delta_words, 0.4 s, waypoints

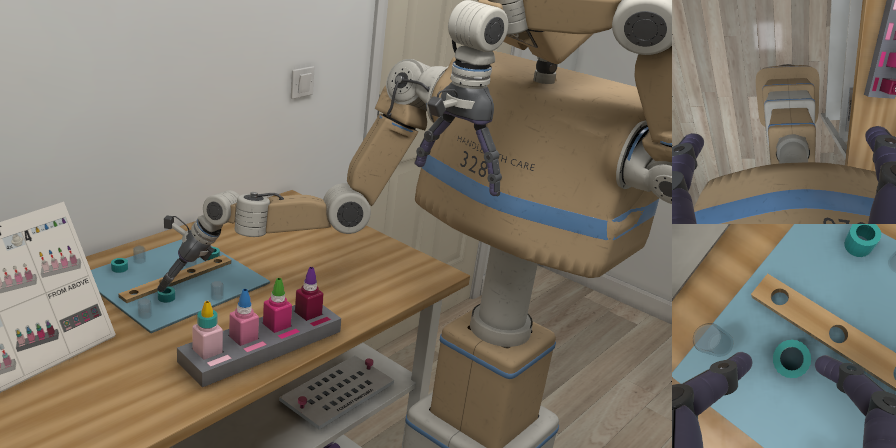R -314 907 1531, -53 84 11, 22 0 98, 51, tips 0 -34 146, 0 33 147. L 228 464 1172, 0 100 0, -72 0 70, 126, tips 0 75 146, 0 -74 147. Base. Camera 973, 3 44 90, 100 -7 0

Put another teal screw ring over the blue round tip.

R left 5 down 10 away 9 cw 2 open 1i500500500 L right 0 B500500500
